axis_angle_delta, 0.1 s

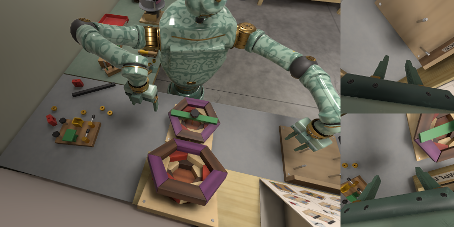R 480 -253 227, 0 0 -100, 37 93 0, 88. L 643 353 146, 0 0 -100, 93 37 0, 41. Base. Camera 852 -160 790, -50 2 -87, 4 100 -1

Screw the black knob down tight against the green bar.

right position: 0.1 -2.3 -0.3; rotation: -0.95 0.30 0.05 0.5
left position: 0.0 0.0 0.0
base: 0.0 0.0 0.0
